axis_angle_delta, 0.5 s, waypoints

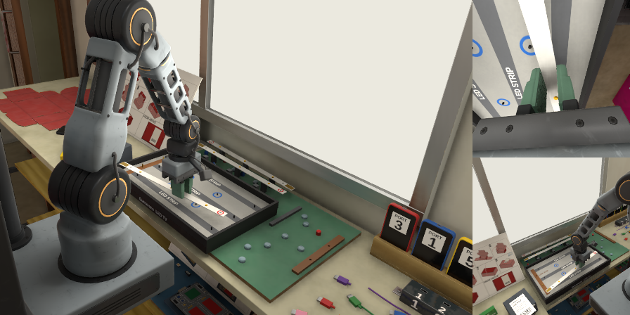R 355 104 82, 0 0 -100, -99 -17 0, 18. Base. Camera -227 -667 698, 63 62 -47, 72 -69 6

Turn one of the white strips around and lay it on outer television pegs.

position: -1.1 -0.5 -1.9; rotation: 0.02 0.01 -1.00 9.1; gripper: 0.0
base: 0.0 0.0 0.0
